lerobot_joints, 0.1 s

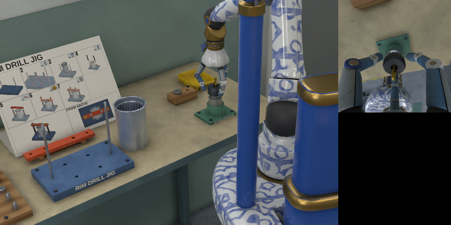R joints 26 26 44 106 -21 57 138, 487 69 111, -1 0 -100, -36 -93 0, 61, tips 0 -38 146, 33 20 147, -33 19 147. Torso joints 482. Base. Camera -1132 553 982, 85 -17 -50, -22 -98 -5
{"j1.pos": 25.6, "j2.pos": 26.1, "j3.pos": 43.8, "j4.pos": 106.0, "j5.pos": -21.2, "j6.pos": 56.7, "j7.pos": 138.3, "grip.pos": 43, "thumb_x.pos": 0.0, "thumb_y.pos": -38.5, "thumb_z.pos": 146.3, "index_x.pos": 33.4, "index_y.pos": 19.6, "index_z.pos": 146.7, "middle_x.pos": -33.4, "middle_y.pos": 19.5, "middle_z.pos": 146.7, "t1.pos": 481.8, "forward.pos": 0.0, "left.pos": 0.0, "turn_left.pos": 0.0}

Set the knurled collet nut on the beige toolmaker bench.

{"j1.pos": 22.2, "j2.pos": 24.9, "j3.pos": 39.2, "j4.pos": 105.9, "j5.pos": -18.6, "j6.pos": 56.2, "j7.pos": 160.4, "grip.pos": 37, "thumb_x.pos": 0.0, "thumb_y.pos": -34.4, "thumb_z.pos": 146.3, "index_x.pos": 29.4, "index_y.pos": 16.6, "index_z.pos": 146.7, "middle_x.pos": -28.7, "middle_y.pos": 16.4, "middle_z.pos": 146.7, "t1.pos": 481.8, "forward.pos": -0.1, "left.pos": 0.0, "turn_left.pos": 0.0}
